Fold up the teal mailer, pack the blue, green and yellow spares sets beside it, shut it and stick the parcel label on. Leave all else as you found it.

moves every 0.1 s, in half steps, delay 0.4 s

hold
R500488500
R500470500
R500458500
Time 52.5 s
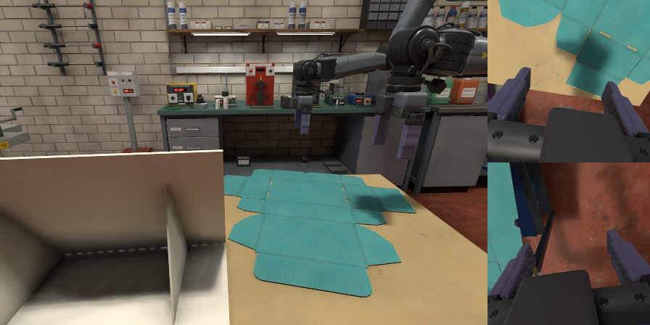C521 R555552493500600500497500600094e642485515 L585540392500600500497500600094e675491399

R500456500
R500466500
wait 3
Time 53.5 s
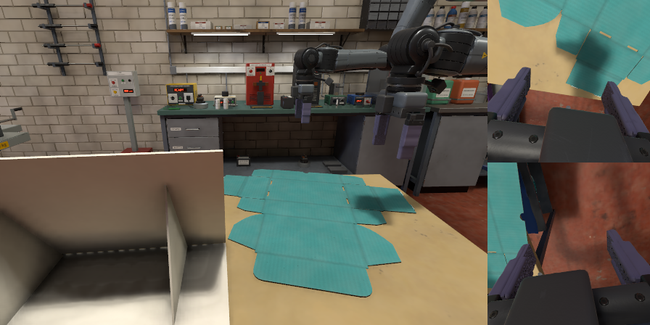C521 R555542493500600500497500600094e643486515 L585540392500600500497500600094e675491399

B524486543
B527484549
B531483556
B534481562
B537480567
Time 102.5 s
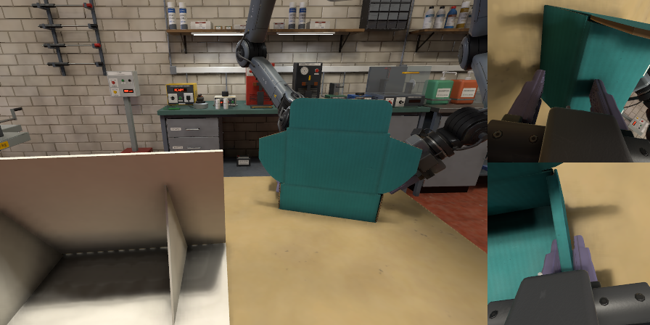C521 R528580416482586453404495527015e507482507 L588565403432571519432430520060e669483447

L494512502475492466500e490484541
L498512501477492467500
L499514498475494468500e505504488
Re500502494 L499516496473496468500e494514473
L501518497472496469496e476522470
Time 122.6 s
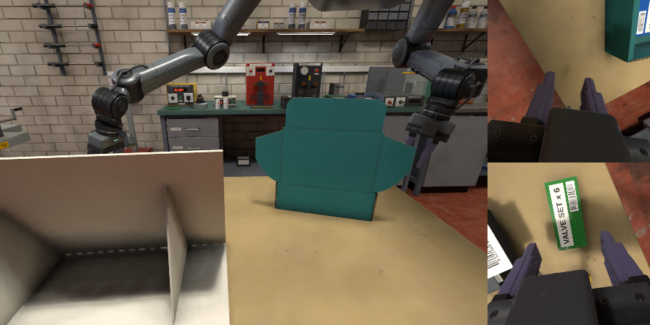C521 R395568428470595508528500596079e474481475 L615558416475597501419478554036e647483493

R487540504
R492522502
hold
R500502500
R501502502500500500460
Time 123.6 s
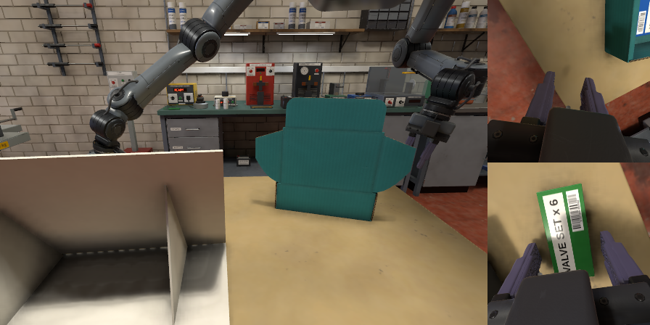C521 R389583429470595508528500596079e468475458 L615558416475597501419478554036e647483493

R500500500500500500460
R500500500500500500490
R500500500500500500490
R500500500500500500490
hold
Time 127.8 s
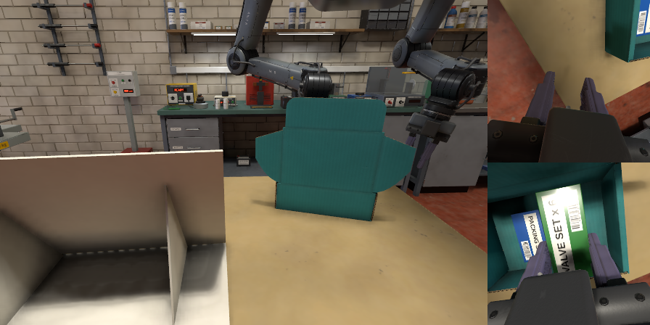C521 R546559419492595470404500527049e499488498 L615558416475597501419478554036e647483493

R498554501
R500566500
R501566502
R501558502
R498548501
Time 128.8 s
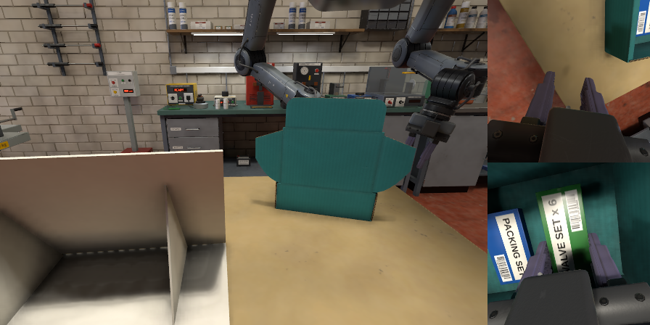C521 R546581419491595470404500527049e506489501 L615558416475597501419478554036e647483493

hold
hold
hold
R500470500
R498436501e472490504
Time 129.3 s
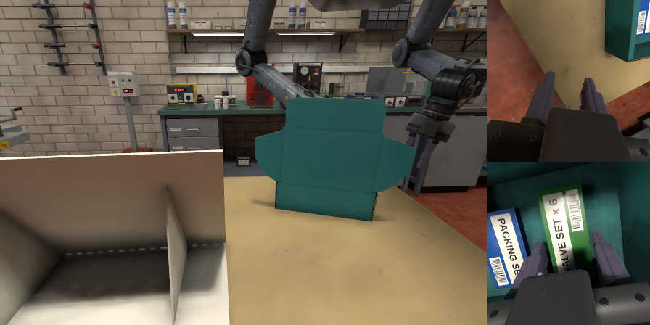C521 R546582419491595470404500527060e507489500 L615558416475597501419478554036e647483493

R490406503
R478392509500500500513
R444416528500502500500
R405454544502506499500
R382480539502516499500
R376496524501530497500
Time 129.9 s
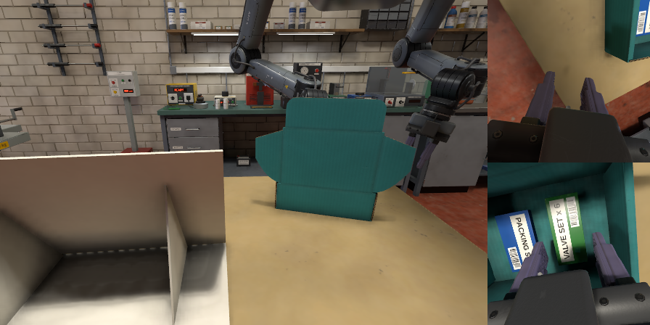C521 R544566419492595470404500527060e501487501 L615558416475597501419478554036e647483493

R376506505501544496500e516462560
R373512495503554495500e557496543
R369514490503558495500e592528520
R369516488504560492500e608550490
R369516490504560492500e601564454
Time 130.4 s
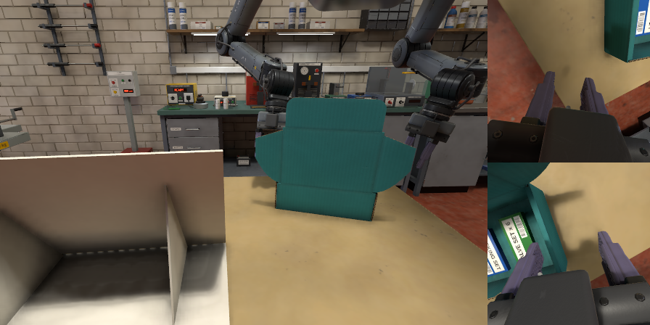C521 R516557427488596473410501543073e487472516 L615558416475597501419478554036e647483493

R371514488503560495500e581568425
R371514488505562494500e556566403
R371514488505562494500e523558390
R372514487503560495500e489544390
R371514488503560495500
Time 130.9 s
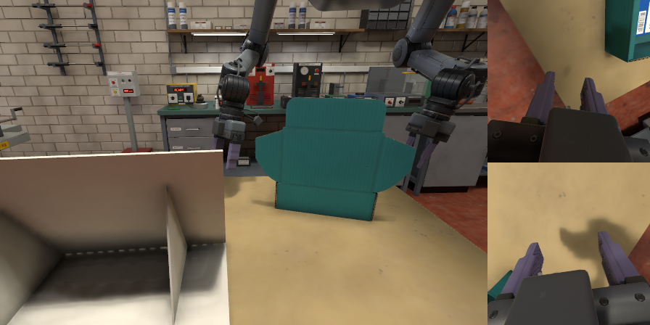C521 R481562424482597484447504585073e511480517 L615558416475597501419478554036e647483493

R368512487505560496500
R370510486505558496500
R390506488503550497500
R417504490502536499500
R455502495503520501500
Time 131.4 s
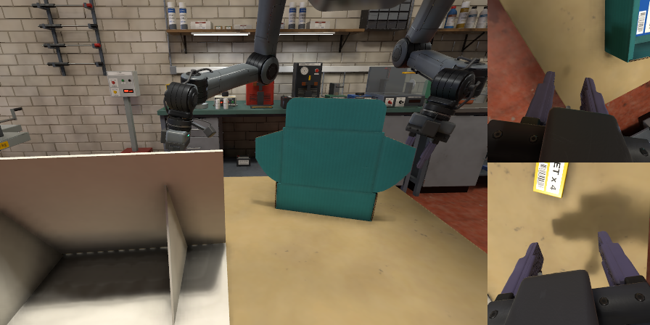C521 R446567421484599498503503600073e516494488 L615558416475597501419478554036e647483494

R481498500
hold
R497498499
hold
hold
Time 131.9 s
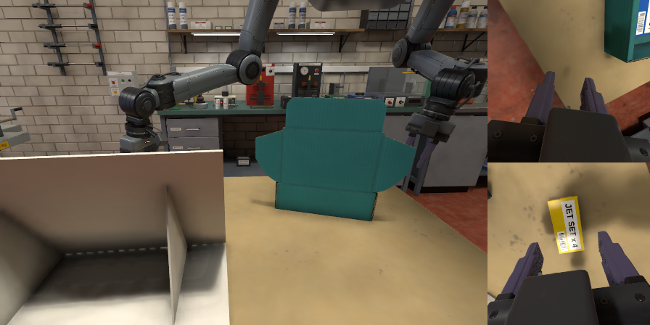C521 R425569418488599505537500593073e500494470 L615558416475597501419478554036e647483493

R498498501
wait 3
R496516499
R494532500500502500500
R494544502
R494552500500502500500
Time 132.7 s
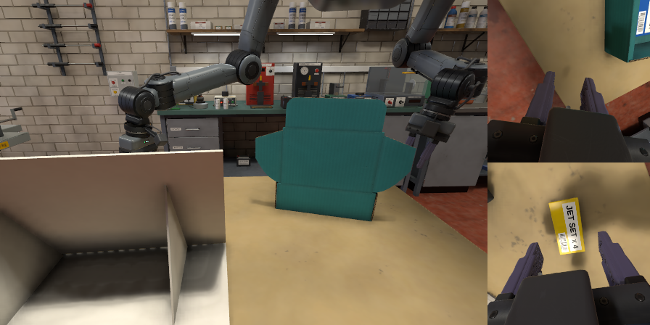C521 R425568418487599505537500593073e500494471 L615558416475597501419478554036e647483493

R494550502
R495540504
R497524503
hold
hold
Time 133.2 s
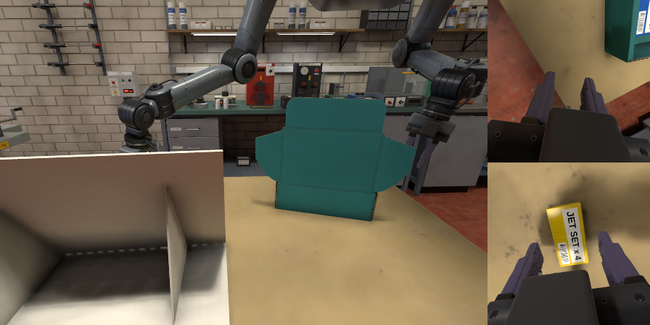C521 R424578418487599506538500592073e496492469 L615558416475597501419478554036e647483493

R500500500500500500460
R500500500500500500460
R500500500500500500460
hold
hold
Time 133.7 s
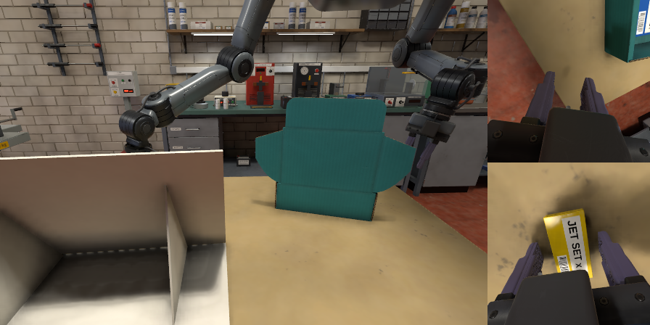C521 R423583419487599506538500592073e493492467 L615558416475597501419478554036e647483493

R500500500500500500460
R500500500500500500460
R500500500500500500490
R500500500500500500490
R500500500500500500490
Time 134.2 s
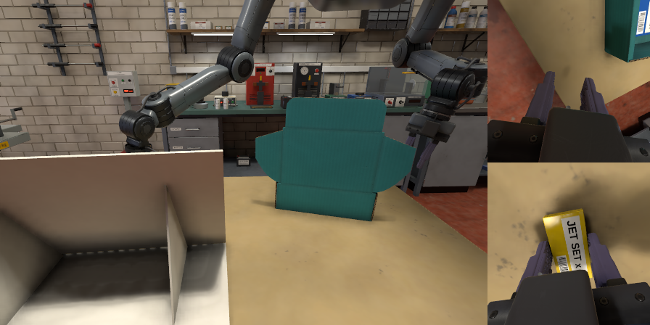C521 R423583419487599506538500592045e493491467 L615558416475597501419478554036e647483493

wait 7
R502500499
hold
hold
hold
R500470500
R504436501500498500500
R526414502499488498500
R556412506499472498500
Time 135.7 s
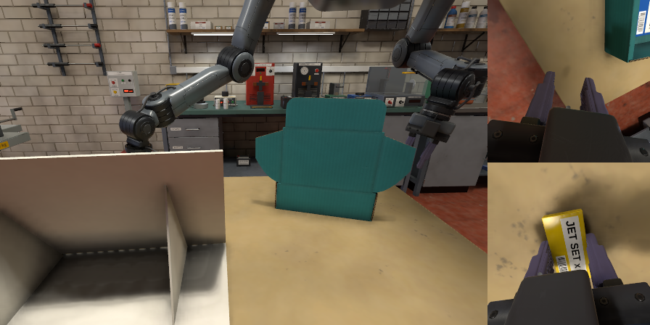C521 R423583419487599506538500592044e493492467 L615558416475597501419478554036e647483493

R591438511500454500500e578514549
R618472516502440499500e584508562
R629488518502434499500e585500566
R633488515499434498500e580492567
R631488516499434498500e564484572
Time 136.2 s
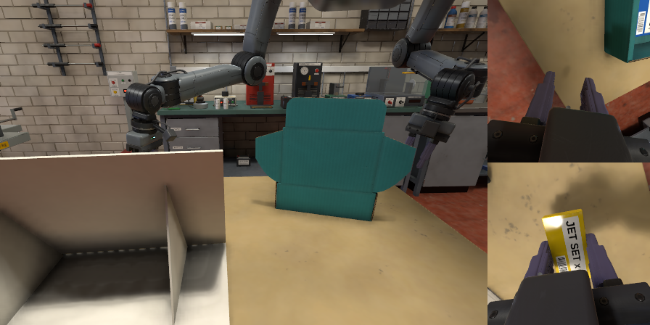C521 R432565419486599503524501597044e504495473 L615558416475597501419478554036e647483493

R631488516502432499500e546476582
R632488513500432500500e522466590
R632488513499432498500e490456595
R632490513499432498500
R634490513499434498500
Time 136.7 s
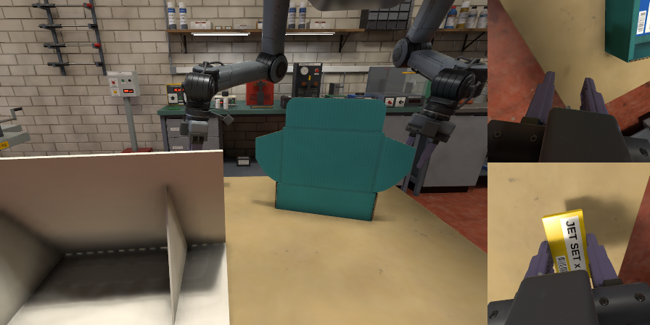C521 R467560424486599495463500593044e524493493 L615558416475597501419478554036e647483493

R636492506499438498500
R638494499499444498500
R636498487499458498500
R633504476501472497500
R627508465501484497500
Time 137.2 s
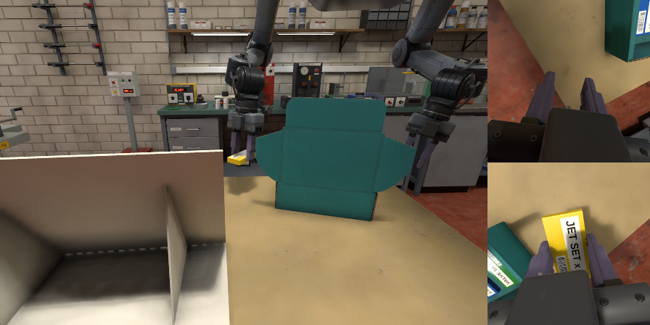C521 R502556428491599488416499554044e515480518 L615558416475597501419478554036e646483493

R624510455
R621512450
R618512449
R600510458500498500500
R572506469
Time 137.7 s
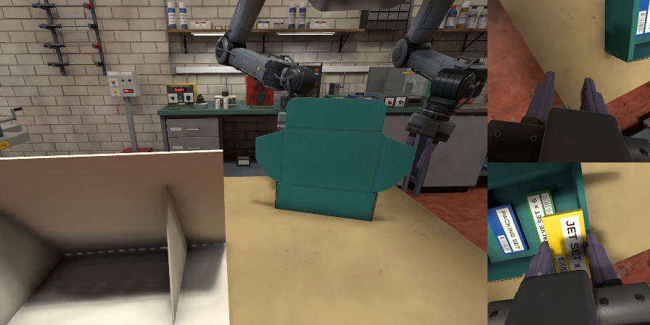C521 R538557422496599487404500528044e488481504 L615558416475597501419478554036e647483493

R535502485
R511500495
hold
hold
R502520499
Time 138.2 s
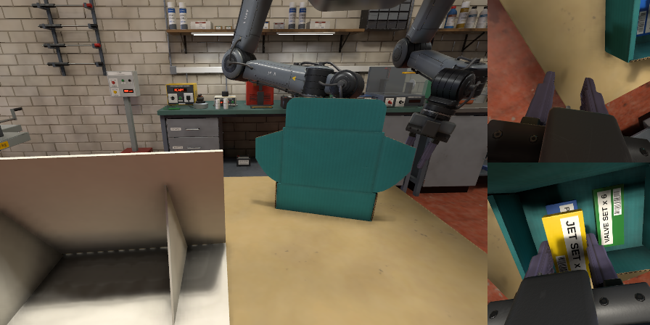C521 R564559411496599486404500527044e496492476 L615558416475597501419478554036e647483493

R504544499
R504564499
R502574499e510504484
R500566500e508502485
R500548500499500498511
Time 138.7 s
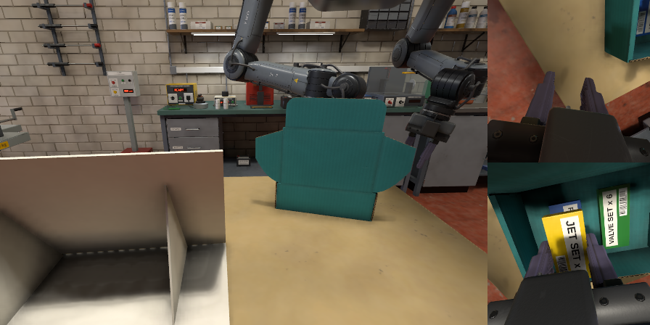C521 R565563411496599487404500527044e498493475 L615558416475597501419478554036e647483493

R500524500
R498506501
hold
hold
hold
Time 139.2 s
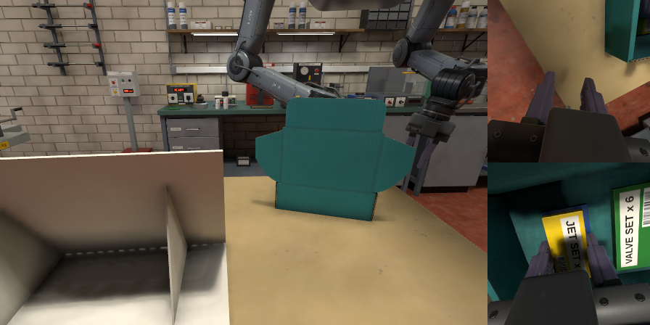C521 R565579411496599486404500527044e501494472 L615558416475597501419478554036e647483493

hold
hold
R502482499
R502462499
R500454500
R501458502
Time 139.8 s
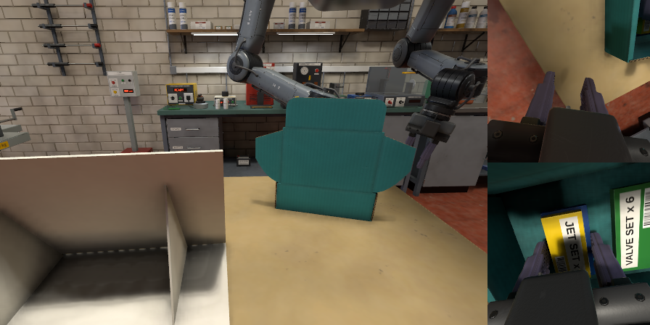C521 R565579411497599486404500527055e501494472 L615558416475597501419478554036e647483493

R501474502
hold
hold
hold
hold
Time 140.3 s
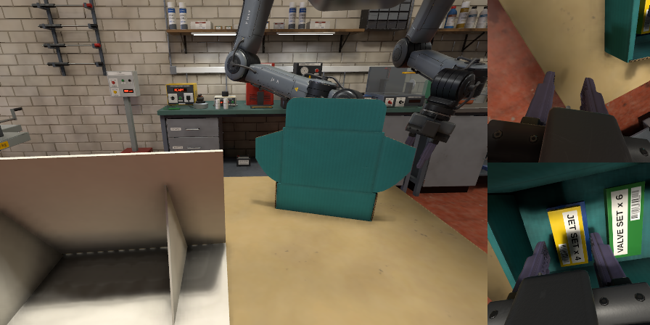C521 R565569411497599486404501527055e499493474 L615558416475597501419478554036e647483493

R499490498e501490497 L500490500e500490500
R499474498e501474497 L500474500e500474500
R500460500e499462498 L500460500e496462501
R500454500e500460500 L500454500e487460500
R500454500e500460500 L500454500e487460500
R498466501e502460499 L502466499e508460500
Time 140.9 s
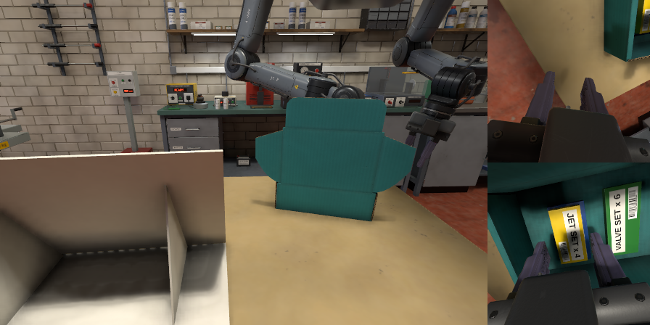C521 R565567411497599486404500527055e499492474 L615556416475597501419478554036e647482493

R500482500e501472497 L500482500e518472498
hold
R500500500
hold
hold
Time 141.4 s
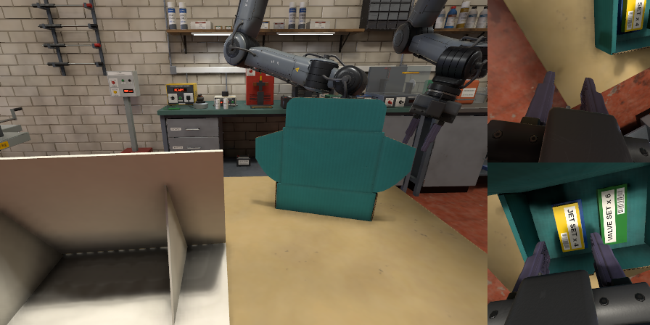C521 R565557411496599486404500527055e499481474 L615545416475597501419478554036e645471494

hold
B494499498
B481495495
B468492492
B463491491
B470493492
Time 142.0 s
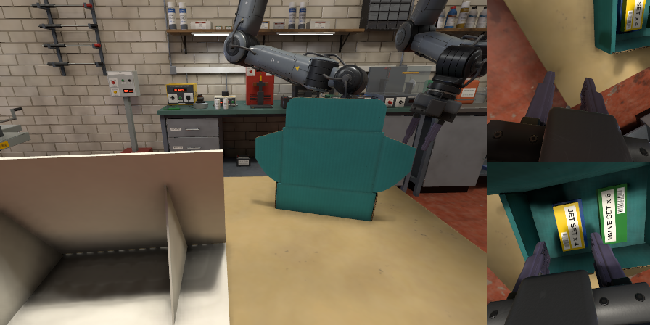C521 R565556411497599486404500527055e499480474 L615545416475597501419478554036e647470493

B485497496
hold
hold
hold
hold
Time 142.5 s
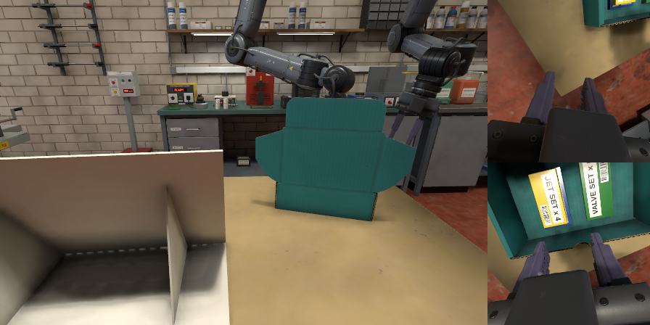C521 R563557428496599487404500529055e498480491 L613545431475597502420478556036e647470507

hold
hold
hold
R469490501495486497497 L497496478495514506510
R440482504492474494500 L493492458493526511500e451534442
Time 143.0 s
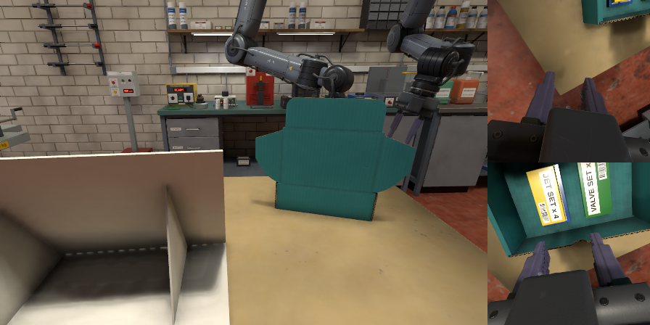C521 R563556427496599486404500530055e498480492 L613545431475597502420478556036e647470508

R432480504492472494500 L486492456492526513500e500540427
R449484503492476494500 L495492458493524511500e585534423
R455486503492478496497 L502494466494524508500e624522420
R450484501492478496500 L499494469494522508500e599510427
R447486504494478495497 L495494470495522510500e566506436
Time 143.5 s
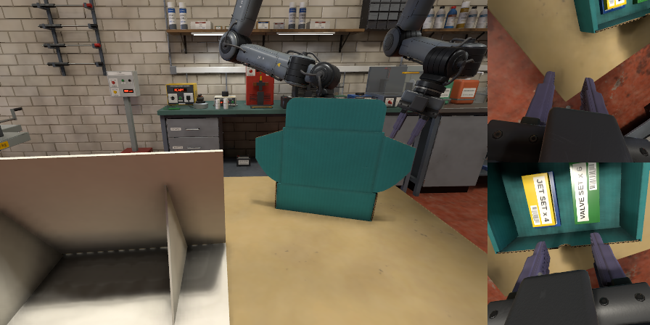C521 R554554428501598482402504517055e493478497 L611544425469595501429476566037e641473502

R424480505491466492500 L489488451492532515500e565504413
R394468504484452488500e403426520 L487484424488548521500e570500380
R373462502481442487500 L480482408484556524500e560492362
R370460500481436487500 L473480406483558526500e547482355
R388462482481432485500 L468480405483558526500e532472352
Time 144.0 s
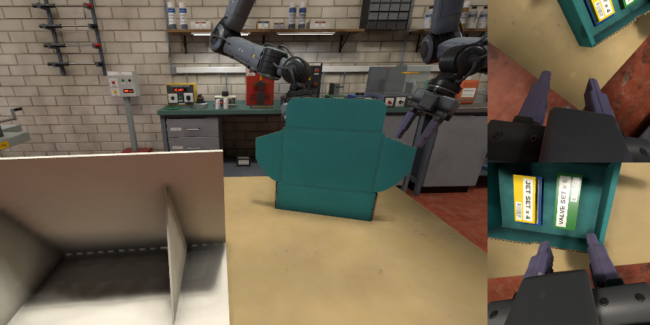C521 R540549429511597477401510494046e483471507 L610542416462592503448476582046e664479483

R410466459478430484500 L464482404484556524500e513464352
R439474433478428484500 L467484414486548521500e499460368
R464482417478428484500 L473488433488538516500e493462395
R485486419481438485500 L486492460493524511500e493474437
R492488435486452490500
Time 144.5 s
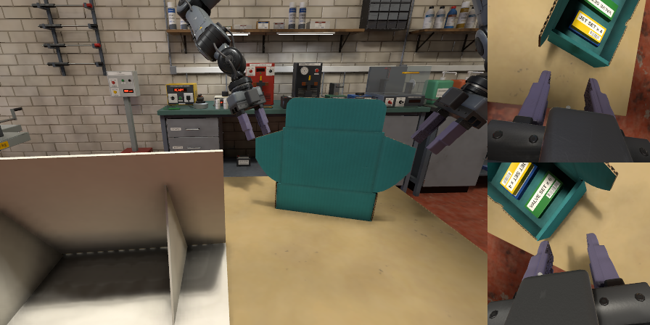C521 R509539426538589474423515438046e456446507 L604537391446583514502484599046e679476446

R495494464492470494500
R498498486
hold
hold
R510514499498500501500 L491514505498500501500e505498503
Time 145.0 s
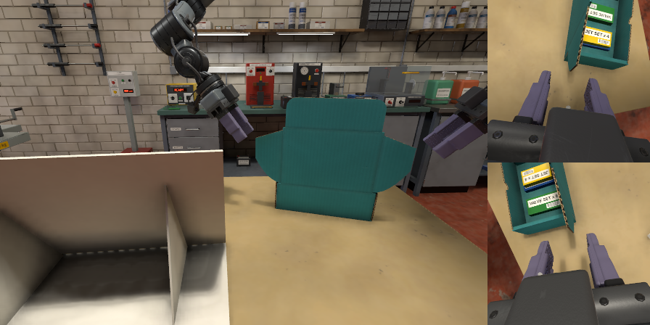C521 R501535407560579488471508405046e455449484 L599534379442578522527493596046e678468423

R522528497496498501500 L481528512496498501500e507498502
R532540496496500501500 L473538515e501496497
R531542492 L469542514498500501500e490500495
R519526494 L479526507498500501500
R506508498 L494508502
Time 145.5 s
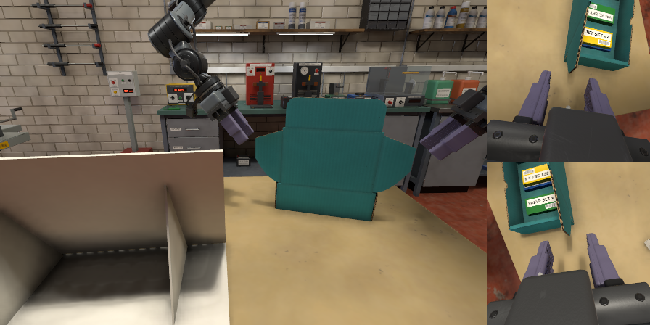C521 R503537406561579488473506404046e456451481 L597537380442578521527494596046e678468423

L499500498
R500500500500500500497 L500500500500500500497
hold
hold
hold
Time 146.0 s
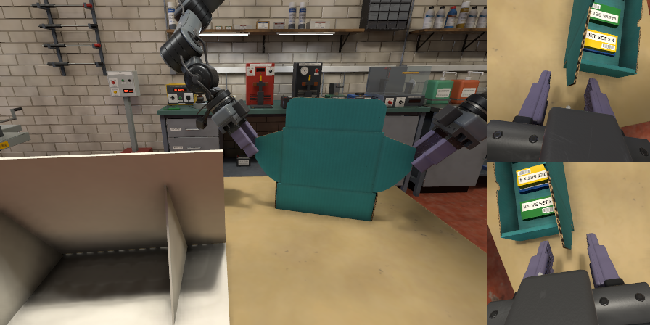C521 R508544405560579487473505404046e460455480 L592543382441579520526495596046e677468423

R500500500500500500497 L500500500500500500497
hold
R500500500500500500497 L500500500500500500497
hold
R500500500500500500497 L500500500500500500497
hold
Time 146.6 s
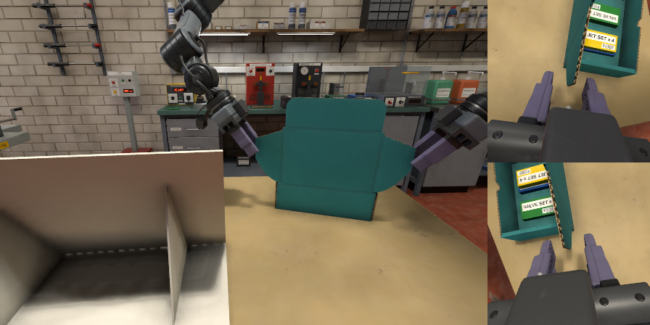C521 R508543405560579487473505404040e460455480 L592543382441579520526495596040e677468423

R500500500500500500497 L500500500500500500497
hold
R500500500500500500497 L500500500500500500497
hold
R500500500500500500497 L500500500500500500497
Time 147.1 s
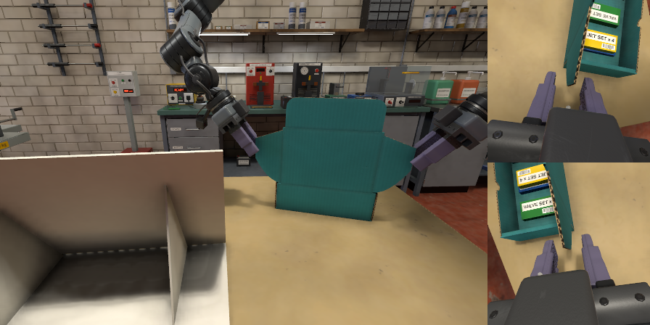C521 R508543405560579487473505404034e460455480 L592543382441579520526495596034e677468423

hold
R500500500500500500497 L500500500500500500497
hold
R500500500500500500497 L500500500500500500497
hold
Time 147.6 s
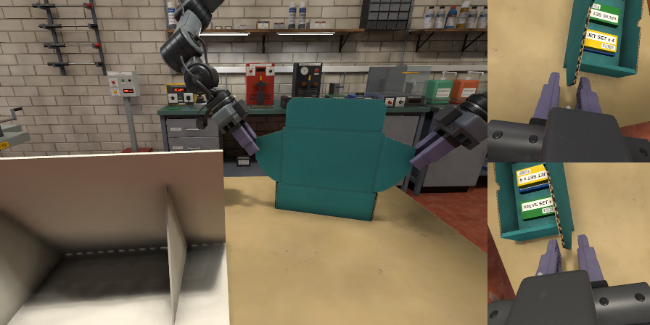C521 R508543405560579487473505404025e460455480 L592543382441579520526495596025e677468423

R500500500500500500497 L500500500500500500497
hold
R500500500500500500497 L500500500500500500497
hold
R500500500500500500497 L500500500500500500497
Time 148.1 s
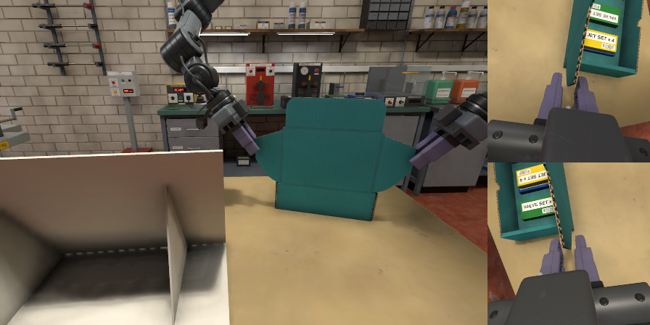C521 R508543405560579487473505404019e460455480 L592543382441579520526495596019e677468423

hold
R500500500500500500497 L500500500500500500497
hold
R500500500500500500497 L500500500500500500497
hold
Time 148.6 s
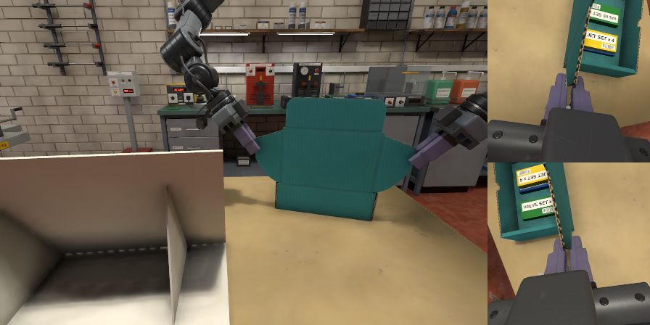C521 R508543405560579487473505404009e460455480 L592543382441579520526495596010e677468423

hold
R503500510500514500500 L502500508499484498500
R508500519501532502500 L503500518499468498500
R516500531503550501507 L503502537499450498507
R520500531501564504500 L499500538499436496500
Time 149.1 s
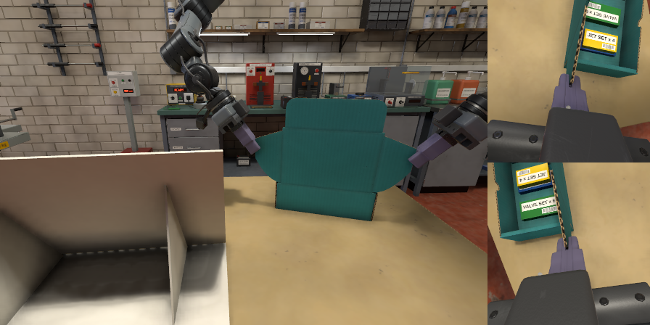C521 R508544405560579487473505404002e460455480 L592543382441579520526495596002e677468423

R530500535501572504500 L493500544499428496500
R535500531501576504500 L486500544499424496500
R539500524501576502500 L477498541499424498500
R541498517501574502500 L471498536500426500507e448524637
R539498511501570502507 L470498530500430500500e410526647
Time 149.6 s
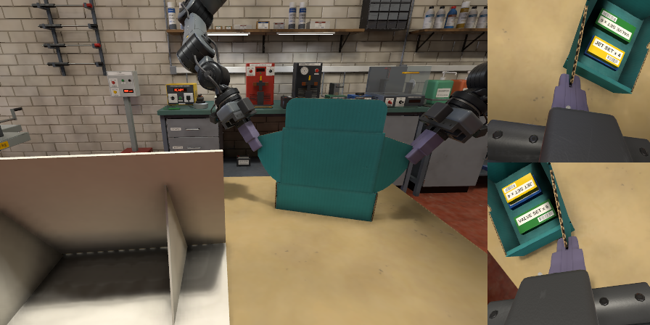C521 R511543410551580467441504419002e460454498 L593543387440580497491496599002e686471441

R538500507501564502500 L471498528497434499500e381518635
R538500501501564502500 L469500522497436499500e358508615
R539500496501564502500 L468500518499434498500e350502578
R539500496498560501500 L468500518499438498500e371498542
R531504499494546502500 L474502517494454500500e407496523
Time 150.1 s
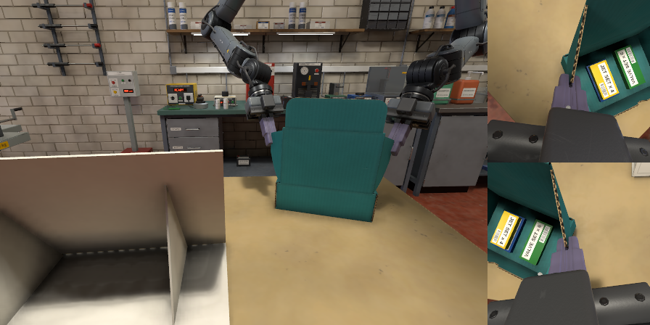C521 R520543416514581444403502477002e476460522 L588543397458581460428498570002e677476477

R523510506485530505500 L484510517484470503500e454492521
R516520518469514509500 L496518522471486509500e507490521
R513528527458506513500 L505528530460496512500e537490518
R512536532452502513500 L508536531452500513500
R509542529450498515500 L509540529448502514500
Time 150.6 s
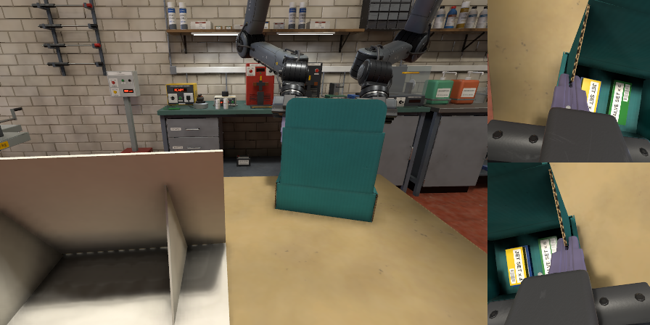C521 R529543417481580444405500532002e509473524 L580543402488580441402500521002e643477496

R504544526451492517500 L512544524449508512500
R500542521457488517500 L512542517454512508500
R498536515465488517500 L510534512461512504500
R499526509477492513500 L506524506473508500524
R499512504492496507500 L503512503487504500500
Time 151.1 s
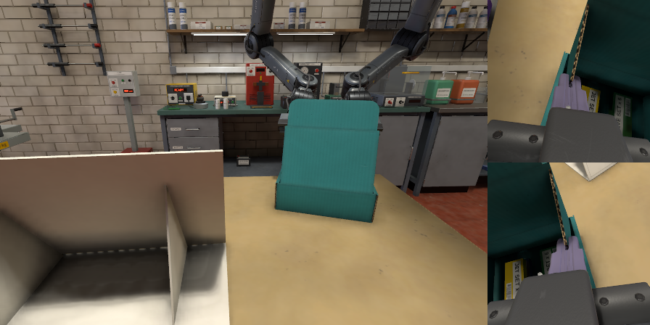C521 R531551423469549419407504537002e516473527 L581551409485549414401496515002e647475499

L500502500
R501502502
hold
hold
L503498510
